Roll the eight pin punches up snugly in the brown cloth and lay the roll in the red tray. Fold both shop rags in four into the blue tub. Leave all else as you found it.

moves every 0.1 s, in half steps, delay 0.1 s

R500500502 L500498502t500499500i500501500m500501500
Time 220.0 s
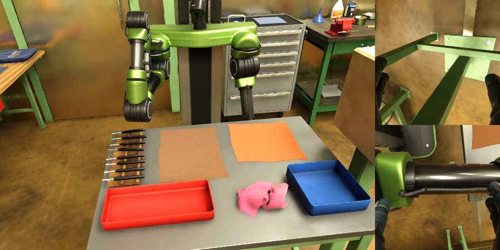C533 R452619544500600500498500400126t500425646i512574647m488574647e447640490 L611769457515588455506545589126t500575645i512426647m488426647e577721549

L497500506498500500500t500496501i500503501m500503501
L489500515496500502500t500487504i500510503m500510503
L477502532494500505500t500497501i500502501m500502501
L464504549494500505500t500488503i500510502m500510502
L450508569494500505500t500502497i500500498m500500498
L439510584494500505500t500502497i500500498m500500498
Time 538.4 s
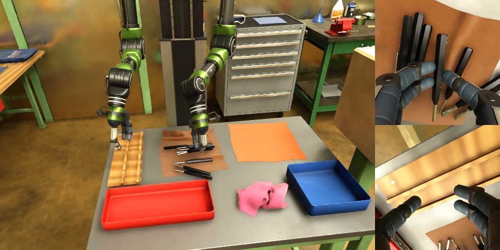C533 R435656457501600500525500597044t500469646i512530647m488530647e436600561 L508670464499600501535501406008t500514645i512489647m488489646e538600558

L492496503498450498500
L490496503498450500500
L490496503498452500500
L488496505498452500500
L486496505498452500500
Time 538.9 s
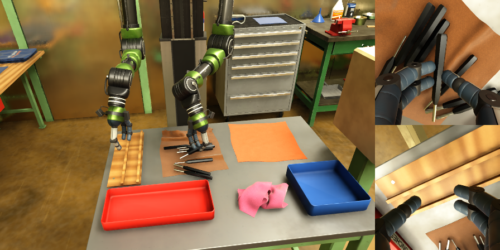C533 R435656457501600500525500597044t500469646i512530647m488530647e436600561 L506670464500600499564500423008t500514645i512489647m488489646e535599554

L487496507498450500500
L486496505496450500500
L484496505496450500500
L484498505496452500500
L482498506496452500500
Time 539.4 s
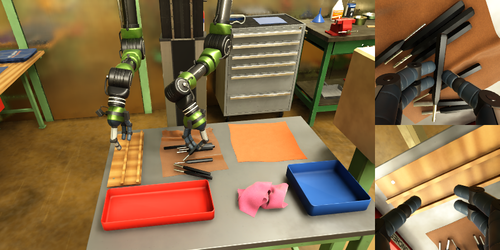C533 R435656457501600500525500597044t500469646i512530647m488530647e436600561 L503670465500600497586498449008t500514645i512489647m488489646e531597549

L483498508496450500500
L483496508494450501500
L483496508494450503500
L483496508492452503500
L483498508492452503500
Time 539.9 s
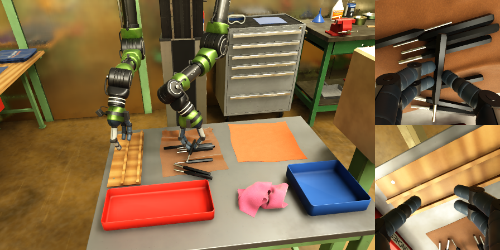C533 R435656457501600500525500597044t500469646i512530647m488530647e436600561 L500669466501600493598498481008t500514645i512489647m488489646e527595545

L481500508492452503500
L481498508492452503500
L481498508492450505500
L481498508492450505500
L481498508493450507500
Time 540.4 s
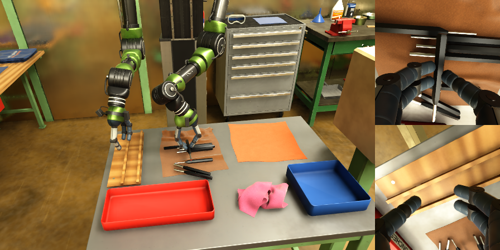C533 R435656457501600500525500597044t500469646i512530647m488530647e436600561 L496670467502599488599500515008t500514645i512489647m488489646e524593541

L481500508493452507500
L483500508491452507500
L483500508493452507500
L483500508493452507500
L482500506495452508500
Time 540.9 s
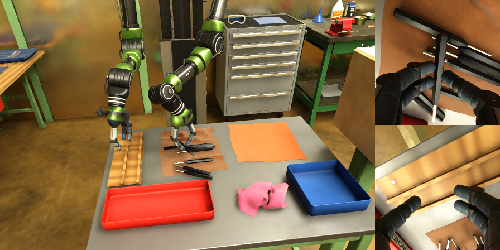C533 R435656457501600500525500597044t500469646i512530647m488530647e436600561 L492670468502599483588506547008t500514645i512489647m488489646e522591539

L482500506497452508500
L484500505497452510500
L484498505499452510500
L487500507499452510500
L487500507501452510500
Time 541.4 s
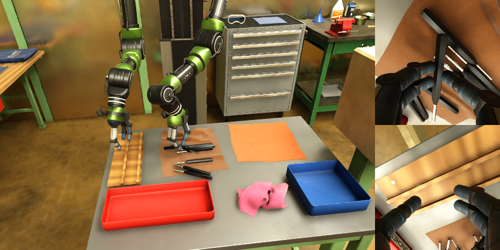C533 R435656457501600500525500597044t500469646i512530647m488530647e436600561 L488670468503598481568512573008t500514645i512489647m488489646e520590536

L486500505503452510500
L488500505507452509500
L488500503509452509500
L490500503511450509500
L492500503511450507500
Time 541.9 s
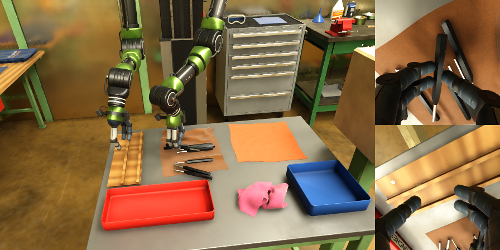C533 R435656457501600500525500597044t500469646i512530647m488530647e436600561 L485671469502599485539513591008t500514645i512489647m488489646e520588532

L492500503509450507500
L494500505509452507500
L496500504507452507500
L498500502505452506500
L498500502502454504500
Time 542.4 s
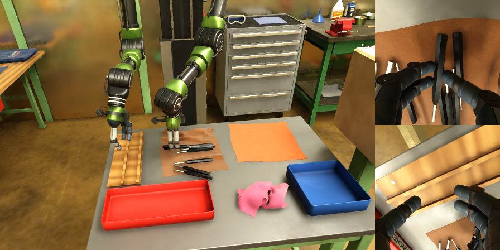C533 R435656457501600500525500597044t500469646i512530647m488530647e436600561 L483671470501600492506508600008t500514645i512489647m488489646e521586529

L500500502502466504500
hold
L502498502500492502500
hold
hold
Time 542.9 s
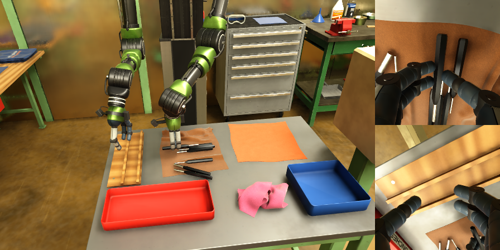C533 R435656457501600500525500597044t500469646i512530647m488530647e436600561 L483672469501600494487506599008t500514645i512489647m488489646e522586529

hold
L502504504
L502508504
L504514504
L504516504
L504516504
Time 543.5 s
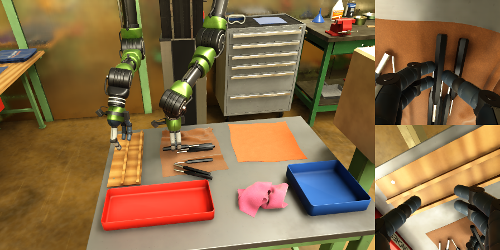C533 R435656457501600500525500597044t500469646i512530647m488530647e436600561 L484673470501600494487506599008t500514645i512489647m488489646e522586528

L502514502
L502510502
hold
L502502502
hold
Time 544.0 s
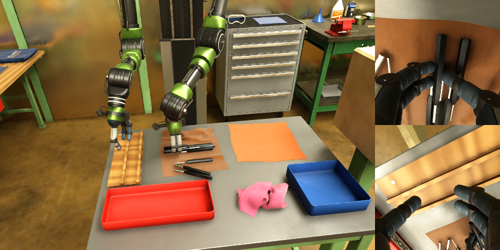C533 R435656457501600500525500597044t500469646i512530647m488530647e436600561 L484676470501600494487507599008t500514645i512489647m488489646e522585527

hold
hold
hold
hold
L500500502t500492497i500507497m500506498
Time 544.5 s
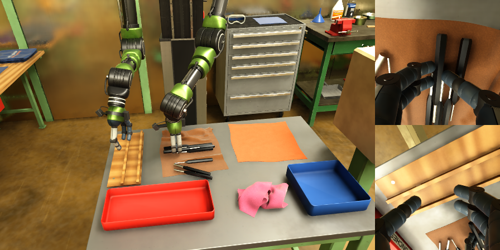C533 R435656457501600500525500597044t500469646i512530647m488530647e436600561 L484676470501600493487507599008t500514645i512489647m488489646e522585527

Lt500497499i500502499m500502499
Lt500501500i500499500m500499500
Lt500502500i500498500m500498500
Lt500502500i500498500m500498500
Lt500502500
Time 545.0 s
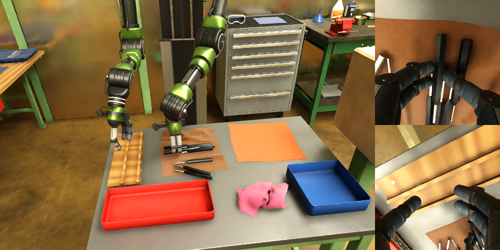C533 R435656457501600500525500597044t500469646i512530647m488530647e436600561 L484676470501600493487507599011t500516645i512487647m488487647e522585527

Lt500501500
Lt500499500m500499500
hold
L502498504
L502494504
